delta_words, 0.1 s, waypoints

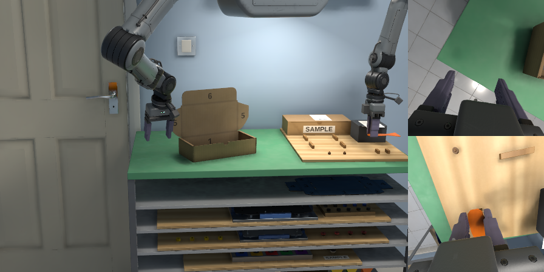R 660 499 1943, 0 100 0, -3 0 100, 27. L -164 463 1765, -13 95 28, 90 0 43, 70. Base. Camera 1442, 0 25 97, 100 0 0

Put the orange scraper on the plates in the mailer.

R left 12 up 18 away 4 tipaway 0 close 2 L left 1 up 1 near 1 tipaway 0 B500500500
